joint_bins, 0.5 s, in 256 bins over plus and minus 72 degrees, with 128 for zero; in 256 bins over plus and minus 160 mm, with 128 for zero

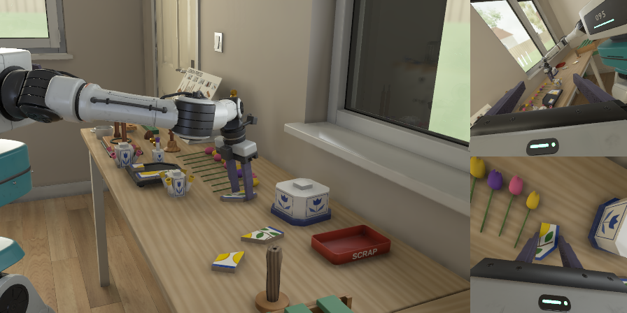R joints 56 79 -63 86 -104 74 41, 461 -560 20, 17 -11 -98, -55 -84 0, 50. L joints 42 41 -12 87 -48 91 -82, 454 158 310, -13 -99 -7, -90 14 -40, 128. Torso joints 324. Base. Camera -767 -887 521, 92 26 -30, 28 -96 2

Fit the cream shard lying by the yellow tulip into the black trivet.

136 126 133 130 131 139 108 80 128 128 128 128 128 128 128 255 128 128 128 128
